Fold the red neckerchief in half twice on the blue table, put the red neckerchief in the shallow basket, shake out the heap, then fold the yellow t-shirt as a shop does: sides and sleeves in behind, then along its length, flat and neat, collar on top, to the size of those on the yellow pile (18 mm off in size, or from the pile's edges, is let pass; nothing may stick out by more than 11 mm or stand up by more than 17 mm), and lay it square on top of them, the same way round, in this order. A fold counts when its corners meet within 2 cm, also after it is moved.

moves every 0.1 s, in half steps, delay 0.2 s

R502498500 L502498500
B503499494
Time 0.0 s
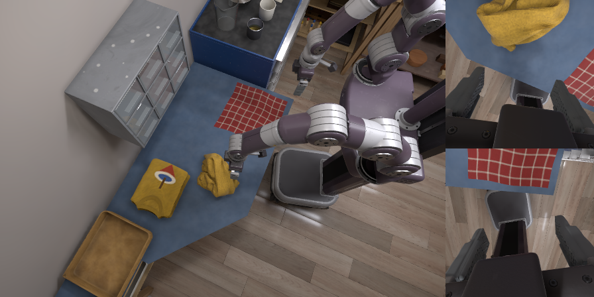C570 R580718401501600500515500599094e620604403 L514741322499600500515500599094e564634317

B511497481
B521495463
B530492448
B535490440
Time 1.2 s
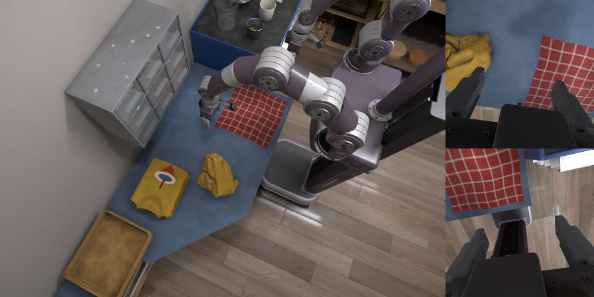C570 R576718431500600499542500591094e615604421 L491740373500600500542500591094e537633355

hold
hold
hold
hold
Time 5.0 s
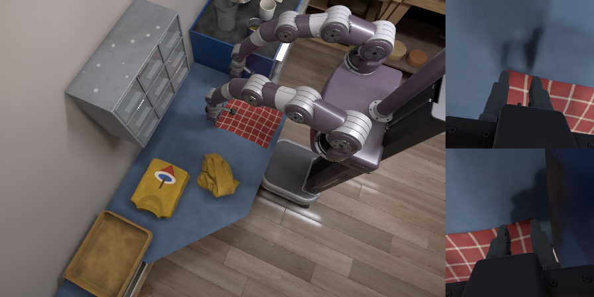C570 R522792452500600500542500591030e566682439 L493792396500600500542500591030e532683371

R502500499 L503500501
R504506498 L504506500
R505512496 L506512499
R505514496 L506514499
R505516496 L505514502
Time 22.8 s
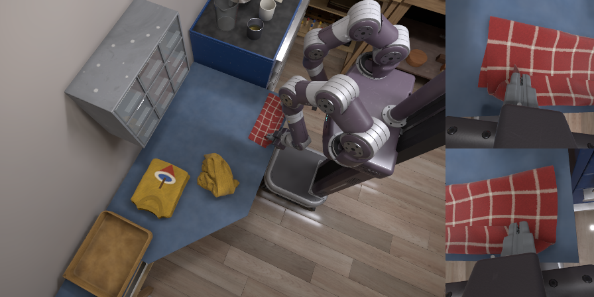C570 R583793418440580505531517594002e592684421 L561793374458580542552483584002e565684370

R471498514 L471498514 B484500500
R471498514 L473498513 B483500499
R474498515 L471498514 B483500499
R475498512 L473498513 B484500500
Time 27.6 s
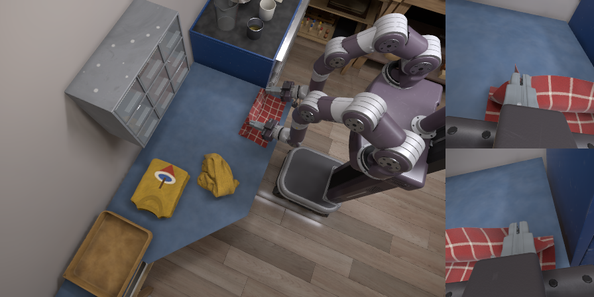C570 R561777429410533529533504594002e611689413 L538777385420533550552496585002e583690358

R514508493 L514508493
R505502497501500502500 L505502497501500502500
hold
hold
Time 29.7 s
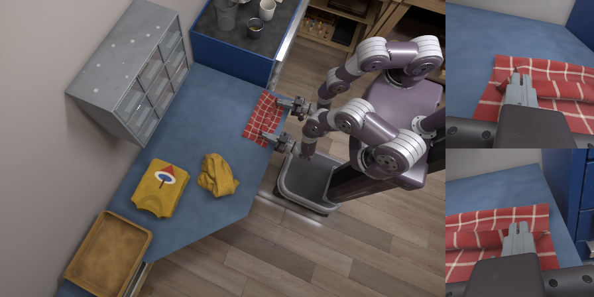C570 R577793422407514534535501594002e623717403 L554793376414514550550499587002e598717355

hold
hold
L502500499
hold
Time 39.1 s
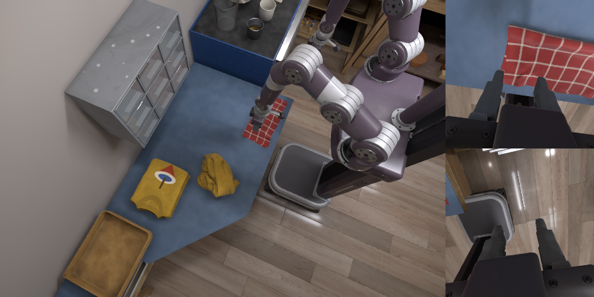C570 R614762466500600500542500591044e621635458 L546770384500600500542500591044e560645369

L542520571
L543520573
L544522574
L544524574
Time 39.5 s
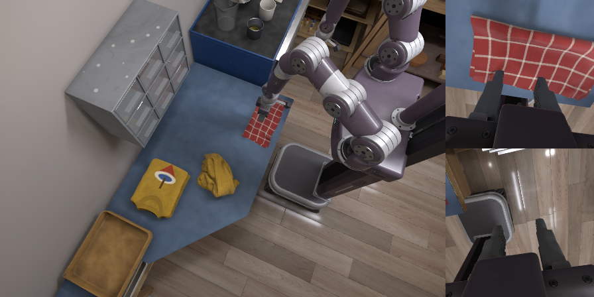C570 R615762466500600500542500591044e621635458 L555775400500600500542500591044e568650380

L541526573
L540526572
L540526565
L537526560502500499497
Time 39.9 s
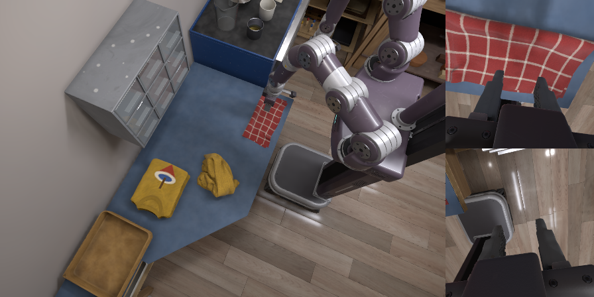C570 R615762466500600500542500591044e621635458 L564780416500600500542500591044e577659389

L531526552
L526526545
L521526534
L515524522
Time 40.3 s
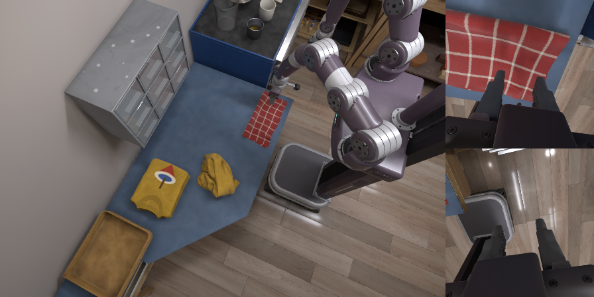C570 R615762466500600500542500591044e621635458 L570786426500600500542500591041e584668394

L509524514501500502500
L506524508
L506526504498500501500
L504524503496500502500
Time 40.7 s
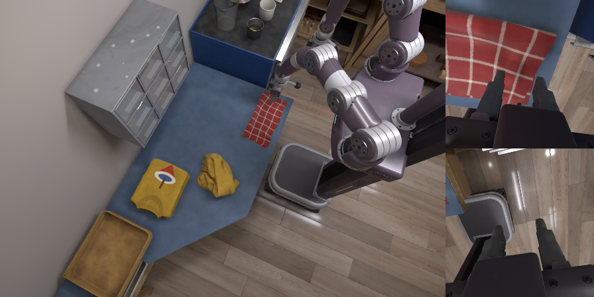C570 R615762466500600500542500591044e621635458 L572792430499600499542501591041e587676395

L503522501
L503518501498500501500
L502514499
L500508500
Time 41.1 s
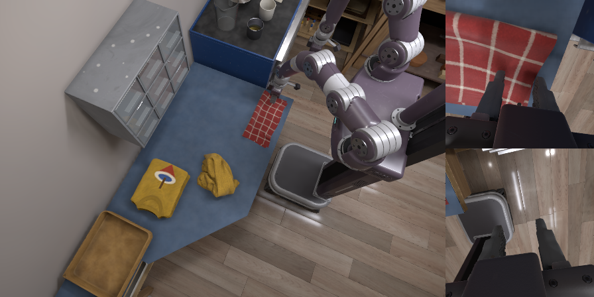C570 R615762466500600500542500591044e621635458 L573797431499600497542504591041e588683395

L501506497
L501504497
hold
hold
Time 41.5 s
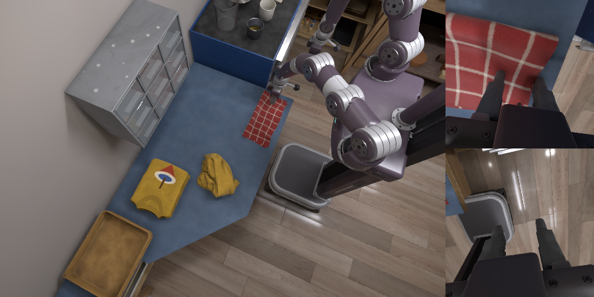C570 R615762466500600500542500591044e621635458 L573798431499600497542503591041e588684395

L500502496500500500496
L499502494500500500489
L498502492
L497502488500500500490
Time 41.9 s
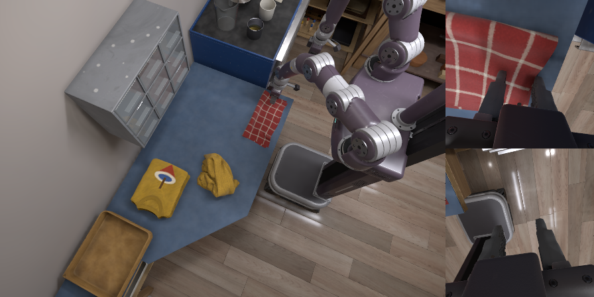C570 R615762466500600500542500591044e621635458 L573798431499600497542503591030e588684395

L497502488498500501490
L499502487498500501494
L499502487
L499502487500500500494
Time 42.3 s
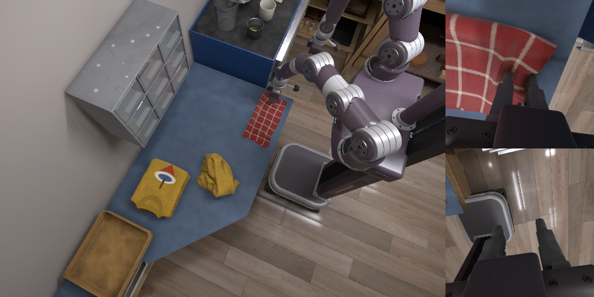C570 R615762466500600500542500591044e621635458 L572798430498600497542503591015e587684395

L499502489
L499502489500500500497
L499502489
L499502489
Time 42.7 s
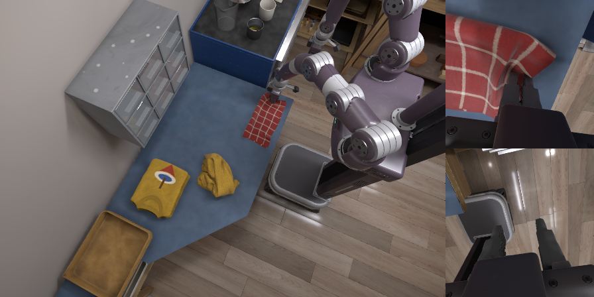C570 R615762466500600500542500591044e621635458 L571799428498600498542503591002e587683395

hold
L500502491
hold
hold
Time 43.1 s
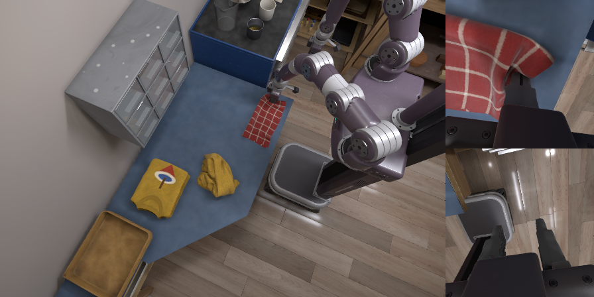C570 R615762466500600500542500591044e621635458 L571799428498600498542503591002e586682395

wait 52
L500496496499500498506
L500490496501500497518
L500484496504500498500
L499482494504500498518
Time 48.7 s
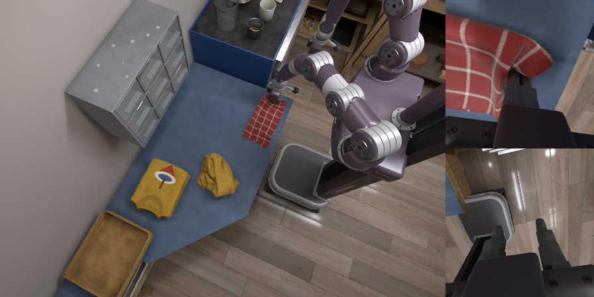C570 R615762466500600500542500591044e621635458 L571798427499600498542503591018e586681395

L498482492
L498482490502500499512
L498484490
L500490491
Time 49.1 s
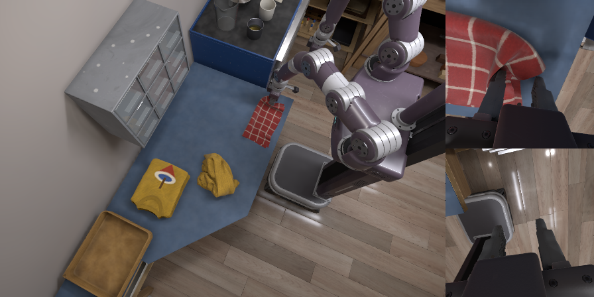C570 R615762466500600500542500591044e621635458 L571795426500600500542500591049e584676394

L500494496
hold
hold
L501490493500500500485
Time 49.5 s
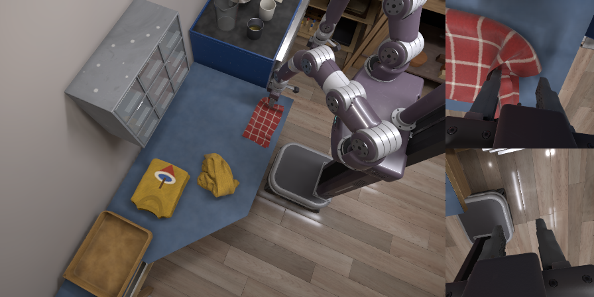C570 R615762466500600500542500591044e621635458 L570793425500600500542500591050e584675394

L500484487500500500470
L501484484
L501488484500500500489
L499494485
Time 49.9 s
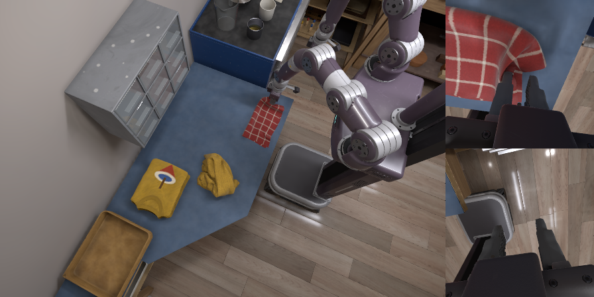C570 R615762466500600500542500591044e621635458 L570791423500600500542500591020e584672394

L498502486500500500497
L496508486
L497512488
L498516492
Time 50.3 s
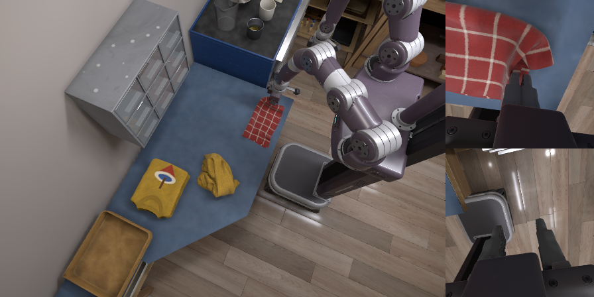C570 R615762466500600500542500591044e621635458 L569791421500600500542500591005e582671393

L500518496
L501518497
L502520499
L502518499
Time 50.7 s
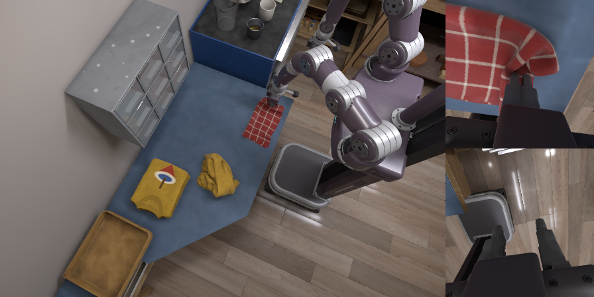C570 R615762466500600500542500591044e621635458 L569796420500600500542500591005e582675393

L501516497
hold
hold
hold
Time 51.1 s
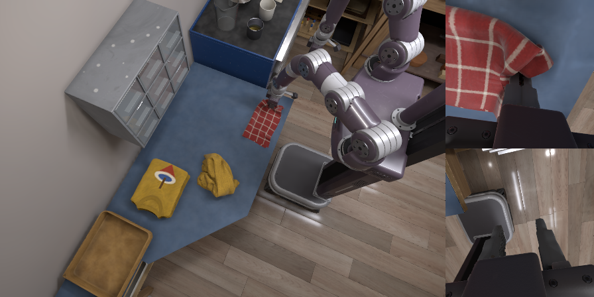C570 R615762466500600500542500591044e621635458 L569798420500600500542500591004e582678393

hold
L504502503
L506502508
L507502514500500500497
L508502516
L509502520503500501505
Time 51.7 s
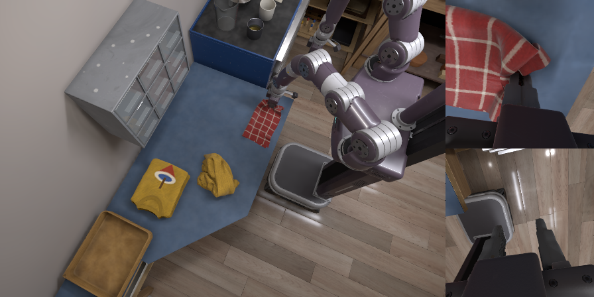C570 R615762466500600500542500591044e621635458 L570798422500600500542500591005e583679394

L510500522503500501507
L511502519
L511502519
L509500518
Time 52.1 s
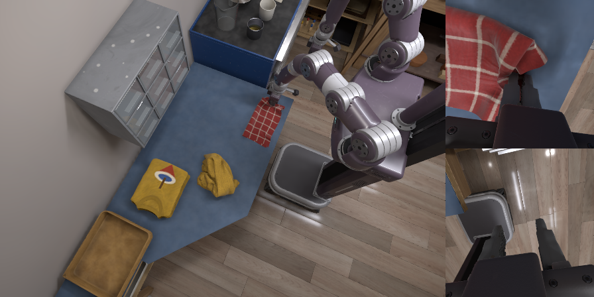C570 R615762466500600500542500591044e621635458 L572798427500600500542500591005e586681395

L509500518
L507500514
L505500511
hold
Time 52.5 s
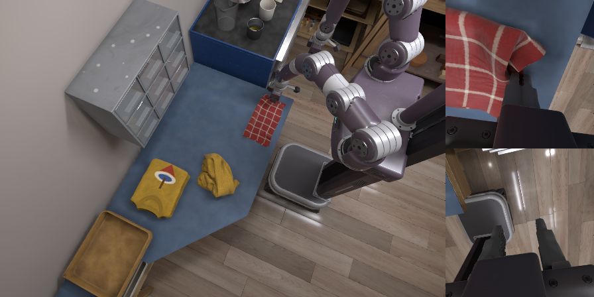C570 R615762466500600500542500591044e621635458 L574798430500600500542500591005e588683395

hold
hold
L500496500
L500490500
L502484499
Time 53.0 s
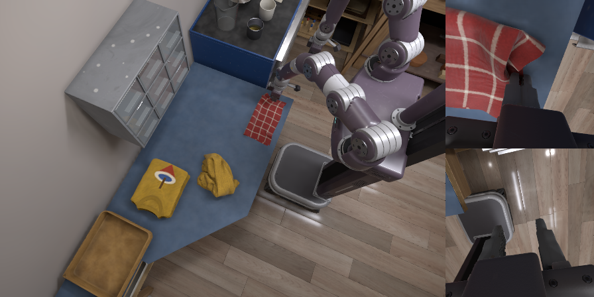C570 R615762466500600500542500591044e621635458 L574798431500600500542500591005e588683395

L503480496500500500509
L502478490
L501478484500500500520
L501476479
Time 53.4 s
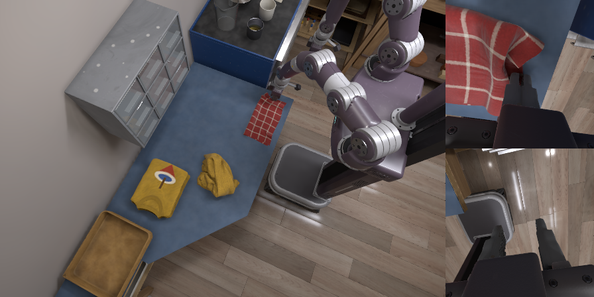C570 R615762466500600500542500591044e621635458 L574795431500600500542500591013e588679396

L501476475500500500513
L502480472
L504484476
L502490486
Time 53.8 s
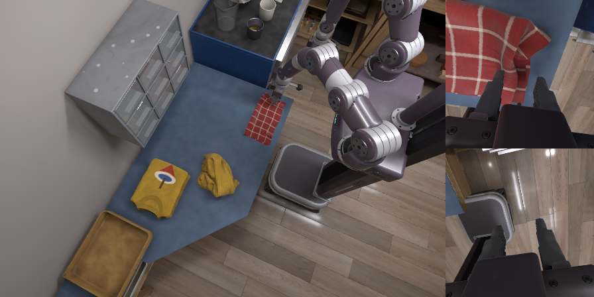C570 R615762466500600500542500591044e621635458 L574791427500600500543500591044e587671395

hold
hold
hold
hold
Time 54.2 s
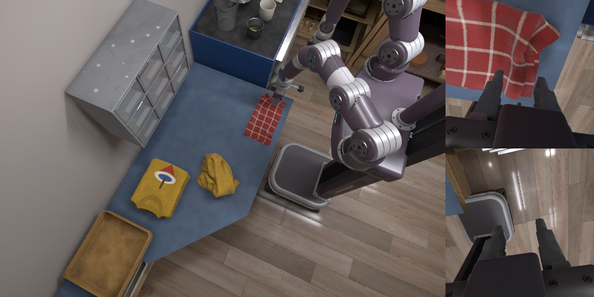C570 R615762466500600500542500591044e621635458 L574789424500600500542500591044e586670395

L499504498496500502500
L496512500493500503500
L492518502493500503500
L491520500493500503500
L493518499493500503500
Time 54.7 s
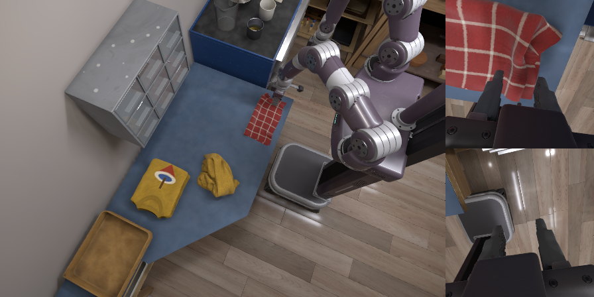C570 R615762466500600500542500591044e621635458 L573792425498600496542505590044e587674395

L496516497
L499516498499500503500
L499516498
L501512497
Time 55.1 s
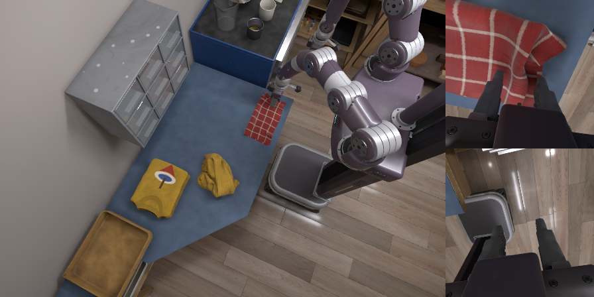C570 R615762466500600500542500591044e621635458 L572795425497600492542508590044e588680395

L501510497
hold
hold
L502502499
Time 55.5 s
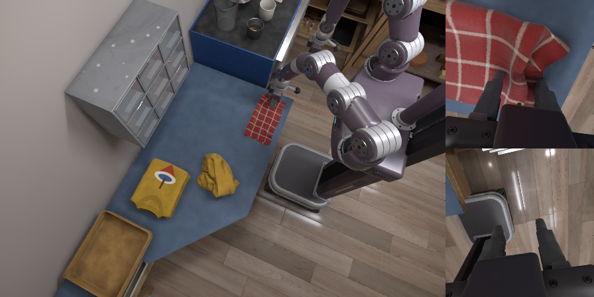C570 R615762466500600500542500591044e621635458 L572798425496600492542509590044e588682395

L503502501
L504502503
L503502507
L504502509
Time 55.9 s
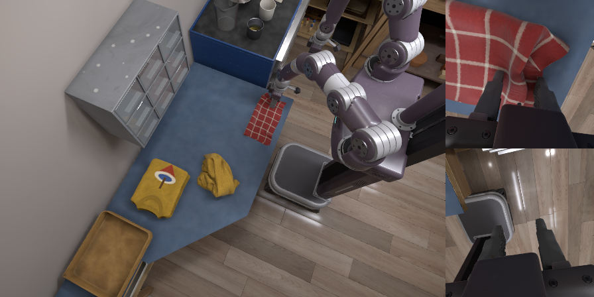C570 R615762466500600500542500591044e621635458 L572798426496600492542509590044e588682395

L507502510
L508502512
L508502512
L506502513
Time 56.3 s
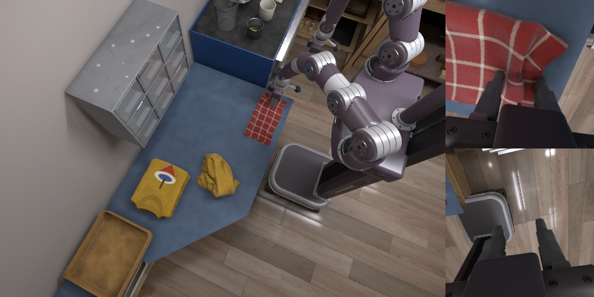C570 R615762466500600500542500591044e621635458 L573798428496600492542509590044e589683396

L506502513
L506502508
L505502506
hold
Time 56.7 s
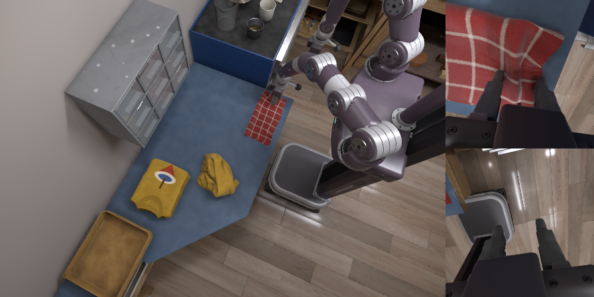C570 R615762466500600500542500591044e621635458 L574798431496600492542509590044e590685396

hold
hold
L502504499505500497500
L502506499509500496500
